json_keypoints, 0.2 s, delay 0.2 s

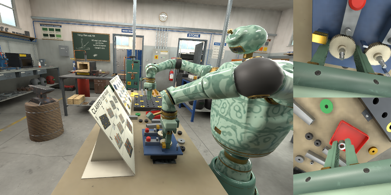R 519 -319 987, 0 0 -100, -53 -85 0, 14. L 485 133 913, 0 1 -100, -1 -100 -1, 51. Base. Camera 635 649 1264, -9 -96 -27, -100 8 5
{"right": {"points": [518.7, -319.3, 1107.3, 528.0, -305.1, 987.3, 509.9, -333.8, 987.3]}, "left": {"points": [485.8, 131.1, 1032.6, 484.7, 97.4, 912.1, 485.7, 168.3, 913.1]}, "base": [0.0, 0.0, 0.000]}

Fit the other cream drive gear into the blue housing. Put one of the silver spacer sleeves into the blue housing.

{"right": {"points": [519.0, -319.3, 1107.1, 524.6, -311.0, 987.1, 513.9, -327.9, 987.1]}, "left": {"points": [485.1, 131.3, 1030.8, 484.9, 90.0, 910.2, 486.1, 175.9, 911.4]}}
